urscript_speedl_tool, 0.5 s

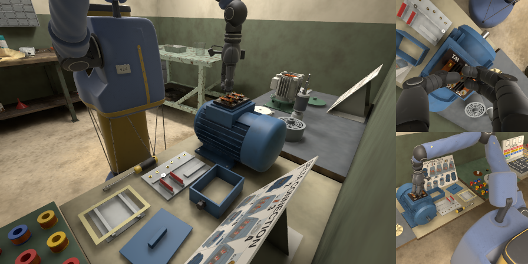R 122 252 765, -1 100 1, 9 -1 100, 5, tips 0 -15 158, 15 9 159, -15 16 161. Camera 534, 1 51 86, 100 -2 0

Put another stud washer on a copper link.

speedl(in_tool([-0.003, 0.002, 0.010, 0.00, 0.00, 0.00]), a=5)
rq_move(255)
set_thumb([0.000, 0.002, 0.000])
set_index([0.000, 0.000, 0.000])
set_middle([0.000, -0.002, -0.001])
